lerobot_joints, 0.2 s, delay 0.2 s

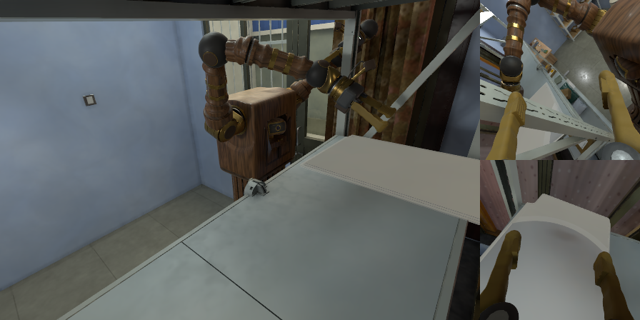R joints 160 22 31 105 -92 -27 -103, 594 -162 1430, 85 12 -52, 12 -99 -4, 100. L joints 146 50 72 99 2 -67 99, 330 83 1557, -23 -89 -39, -84 38 -39, 100. Torso joints 577. Camera 766 -863 1634, -65 64 -42, 73 68 -8
{"right_j1.pos": 159.8, "right_j2.pos": 21.9, "right_j3.pos": 30.6, "right_j4.pos": 105.0, "right_j5.pos": -92.4, "right_j6.pos": -27.5, "right_j7.pos": -103.5, "right_grip.pos": 100, "left_j1.pos": 145.9, "left_j2.pos": 49.8, "left_j3.pos": 71.6, "left_j4.pos": 99.5, "left_j5.pos": 2.1, "left_j6.pos": -67.1, "left_j7.pos": 98.8, "left_grip.pos": 100, "t1.pos": 576.9}

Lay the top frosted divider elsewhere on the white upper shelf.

{"right_j1.pos": 158.6, "right_j2.pos": 27.4, "right_j3.pos": 41.6, "right_j4.pos": 106.3, "right_j5.pos": -87.7, "right_j6.pos": -40.7, "right_j7.pos": -111.7, "right_grip.pos": 100, "left_j1.pos": 145.9, "left_j2.pos": 49.7, "left_j3.pos": 71.7, "left_j4.pos": 99.3, "left_j5.pos": 2.1, "left_j6.pos": -67.1, "left_j7.pos": 98.8, "left_grip.pos": 100, "t1.pos": 576.4}
